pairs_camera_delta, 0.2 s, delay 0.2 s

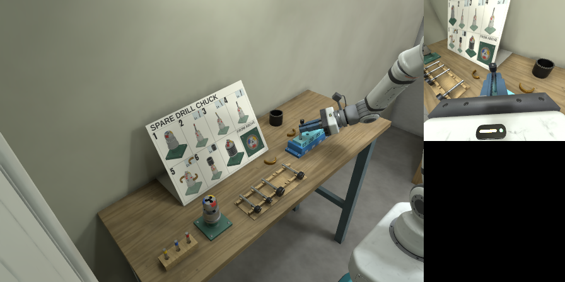R 344 -49 1125, -88 25 41, 18 -62 76, 9. Base. Camera 1690, -9 -78 -61

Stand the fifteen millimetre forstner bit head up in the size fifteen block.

position x=+3 y=+21 z=+18 grip=-8
